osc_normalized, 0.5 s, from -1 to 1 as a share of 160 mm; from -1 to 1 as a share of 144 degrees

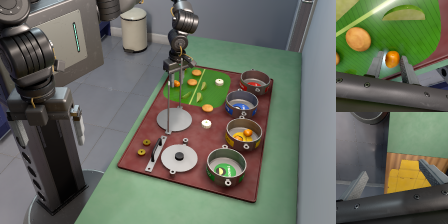R 441 -240 361, 0 0 -100, 76 65 0, 110. L 229 479 23, 0 0 -100, -32 -95 0, 36. Base. Camera 950 -485 867, -48 60 -64, 78 63 1

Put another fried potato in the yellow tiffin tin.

[0.000, 0.000, 0.000, 0.000, 0.000, 0.000, -1.00, 0.003, 0.000, -0.008, 0.000, 0.002, -0.001, 0.51, 0.000, 0.000, 0.000]
